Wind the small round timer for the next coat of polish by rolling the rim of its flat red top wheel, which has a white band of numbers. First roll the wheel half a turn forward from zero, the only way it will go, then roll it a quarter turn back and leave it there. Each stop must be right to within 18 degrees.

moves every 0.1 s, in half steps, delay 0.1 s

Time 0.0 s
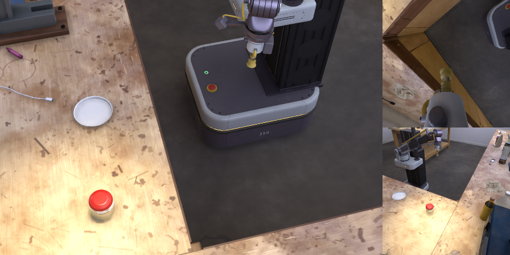C553 R541750485493600495510506599040e546713510

hold
R492500497497500500500
R479500489492502500500
R454504474483502502500
R429506459473504503500
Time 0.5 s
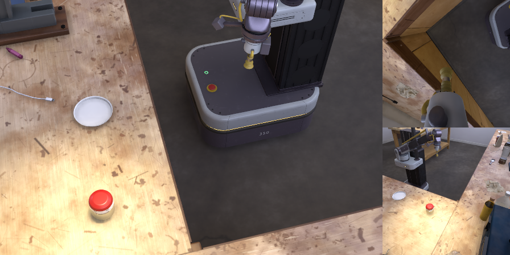C553 R538750484493599491511510599040e545713511

R407508447469504505500
R397508443467506503500
R396508441470506503500
R397510440473506503500
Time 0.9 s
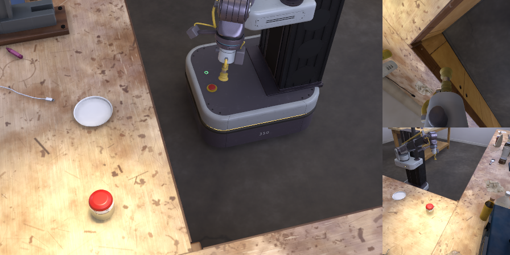C553 R518752472490595469514532594040e527716509

R397510440474506505500
R397512440476506503500
R396512441479508504500
R396514441483508502500
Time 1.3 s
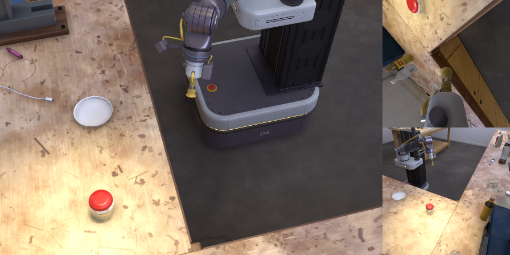C553 R497754460486588455517547587040e510721504

R399516441484508501500
R399520441487506501500
R400522440489506500500
R400524440490508498500
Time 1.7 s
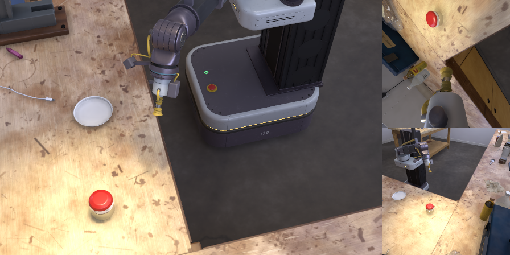C553 R479757450484584449520554582040e498724498

R402532439494508497500
R403534440496508496500
R407542439500508492500
R410550442503508489500
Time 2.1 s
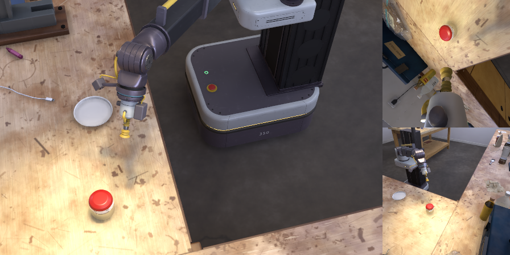C553 R458765436484583446527556578040e475732484

R418562442509506483500
R427574445514506476500
R441578451517506471500
R460580460519504468500
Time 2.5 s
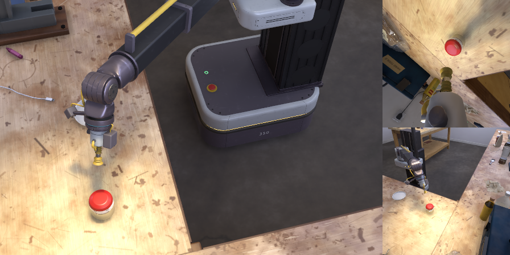C553 R443778425494589454538545581040e457741469

R478570474519502471500
R492558483518500475500
R499540490512500481500
R499526496507500488500
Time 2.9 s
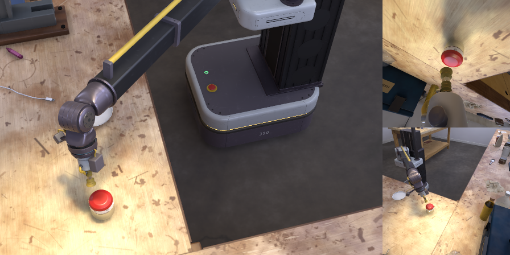C553 R440789421509593464545529585040e448748461

R499512499
R500502500501500499500
hold
hold
R503508497
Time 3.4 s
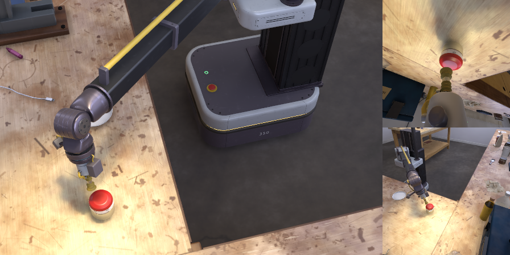C553 R440792421512593466546525585040e446751459

R503518494
R505528490
R505530490
R505530490
